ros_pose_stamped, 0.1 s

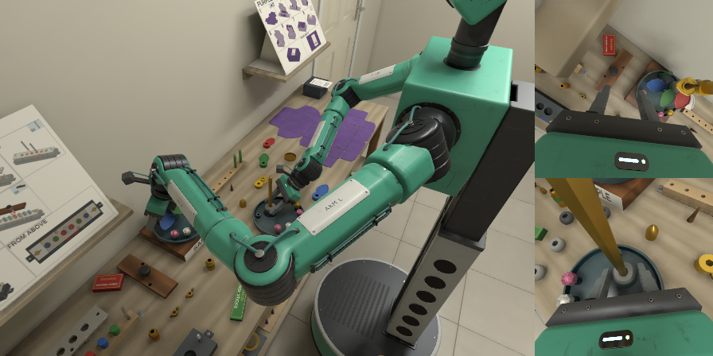R 491 136 42, 48 52 -71, 74 -67 0, 50. L 661 511 255, 38 18 -91, 42 -91 0, 51. Base. Camera 72 889 975, 37 -64 -67, -87 -50 0
right_pose: {position: {x: 0.4907, y: 0.1356, z: 0.0422}, orientation: {x: -0.846, y: -0.374, z: -0.348, w: 0.152}}
right_gripper: {position: 0.0497}
left_pose: {position: {x: 0.6605, y: 0.5114, z: 0.2552}, orientation: {x: -0.953, y: -0.212, z: -0.211, w: 0.048}}
left_gripper: {position: 0.0507}
base: {forward: 0.0000, left: 0.0000, turn_left: 0.000}

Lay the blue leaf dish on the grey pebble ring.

right_pose: {position: {x: 0.4877, y: 0.1318, z: 0.0482}, orientation: {x: -0.846, y: -0.374, z: -0.348, w: 0.152}}
left_pose: {position: {x: 0.6603, y: 0.5116, z: 0.2553}, orientation: {x: -0.953, y: -0.212, z: -0.212, w: 0.048}}
base: {forward: 0.0000, left: 0.0001, turn_left: 0.000}
